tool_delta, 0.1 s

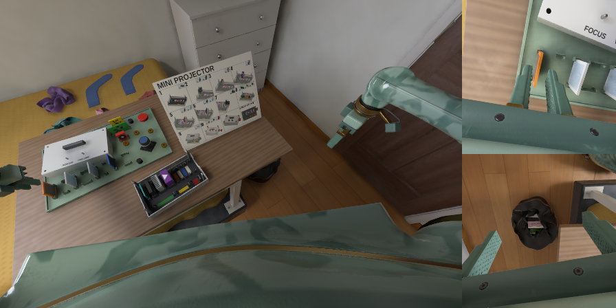R 389 484 354, 0 100 0, -75 0 -66, 110. L -695 561 199, -13 97 23, 86 -1 52, 20. Base. Head -8 60. Camera 1464, 0 87 50, 100 0 0

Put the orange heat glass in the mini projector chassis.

R500500500 L499501501501500500500 B500500500
